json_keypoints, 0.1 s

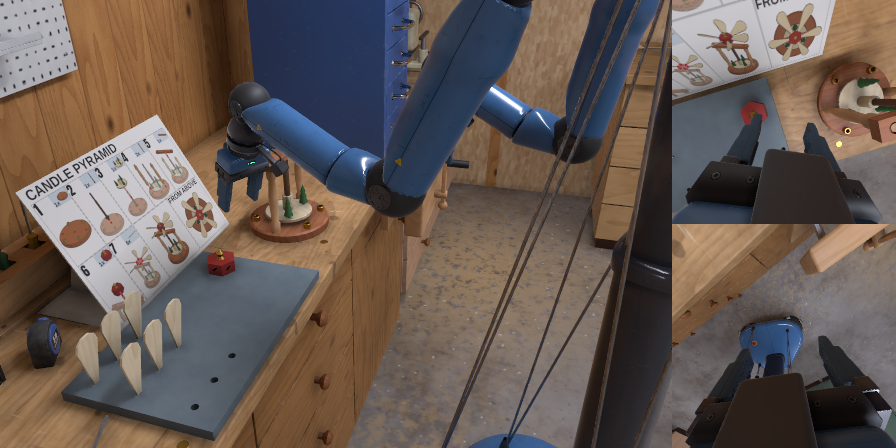R 426 -177 132, 0 0 -100, 0 -100 0, 94. L 604 256 156, 31 -1 -95, -6 -100 -1, 60. Base. Camera -293 913 692, 60 -63 -48, -73 -68 -3
{"right": {"points": [425.6, -177.0, 251.6, 425.5, -120.0, 131.6, 425.5, -234.0, 131.6]}, "left": {"points": [566.0, 257.5, 270.2, 601.6, 216.3, 155.9, 606.0, 296.6, 156.6]}, "base": [0.0, 0.0, 0.000]}

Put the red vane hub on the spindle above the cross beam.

{"right": {"points": [425.7, -177.0, 251.5, 425.7, -120.0, 131.5, 425.7, -234.0, 131.5]}, "left": {"points": [558.9, 271.0, 246.1, 602.3, 235.4, 132.7, 594.2, 315.4, 133.0]}, "base": [0.0, 0.1, 0.000]}
